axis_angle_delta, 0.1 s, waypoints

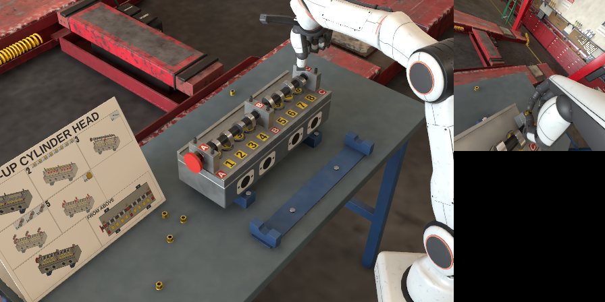R 372 -616 188, 0 0 -100, -12 -99 0, 0, tips 20 50 155, 28 79 158, 9 63 99, -14 58 88, -31 58 80. Base. Camera 478 805 1178, 5 -73 -68, -100 -7 0

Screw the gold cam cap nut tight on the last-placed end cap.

position: 0.0 0.0 0.1; rotation: 0.27 0.41 0.87 0.6; thumb: 0.6 0.7 -0.3; index: 0.0 -0.7 -0.4; middle: 0.0 0.0 -0.1; ring: 0.0 -0.1 0.0; little: 0.1 0.0 0.0
base: 0.0 0.0 0.0
